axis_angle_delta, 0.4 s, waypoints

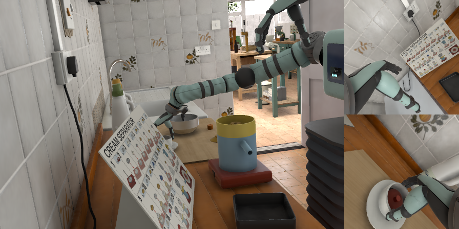R 659 -360 58, 0 0 -100, 100 0 0, 71, tips 13 -1 104, 21 82 105, 6 83 105. L 443 380 451, 0 0 -100, -100 0 0, 81, tips 13 10 103, 18 -89 104, 3 -90 105. Base. Camera 747 1065 502, -9 -97 -23, -99 12 -10

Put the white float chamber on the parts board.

right position: 0.0 0.1 -0.1; rotation: -0.72 -0.69 0.00 0.1; gripper: 5.6; thumb: 0.1 2.2 0.0; index: -0.1 -1.3 0.1; middle: 0.0 -0.9 0.0
left position: 0.0 0.0 0.0
base: 0.0 0.0 0.0
